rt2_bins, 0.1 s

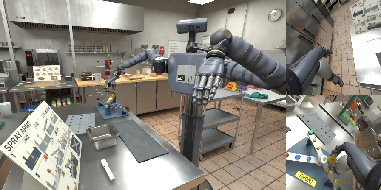R 224 -616 1075, 0 1 -100, 93 -37 -1, 25, tips 16 26 124, 24 66 125, 7 67 125, -10 43 56, -22 42 51. L 563 237 1249, 0 0 -100, -100 0 0, 96, tips 15 12 123, 21 -106 124, 4 -106 125, -13 -107 122, -28 -104 102. Base. Camera 1100 383 1392, -77 -58 -26, -60 80 1

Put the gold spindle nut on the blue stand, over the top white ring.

0 129 129 127 128 128 128 227 128 128 128 128 128 128 128 128 128 128 128 128 128 128 128 128 128 128 128 128 128 0 128 128 128 128 128 128 128 128 128 128 128 128 128 128 128 128 128 128
